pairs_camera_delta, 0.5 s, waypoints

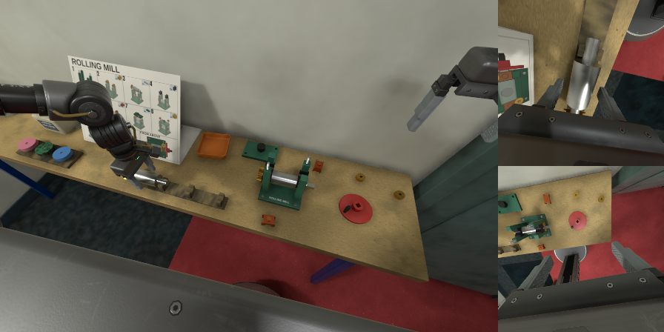R 349 -65 361, 0 59 81, 98 17 -12, 110. L -341 34 693, 0 58 81, -29 78 -56, 65. Base. Head 12 54. Camera 1483, 0 -59 -81

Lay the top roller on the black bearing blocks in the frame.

R: position x=+0 y=+0 z=+0 | L: position x=+0 y=+3 z=+3 rotation rx=+0.1 ry=-0.4 rz=+0.2 grip=-40 | base forward=+0 left=+0 turn_left=+0.0
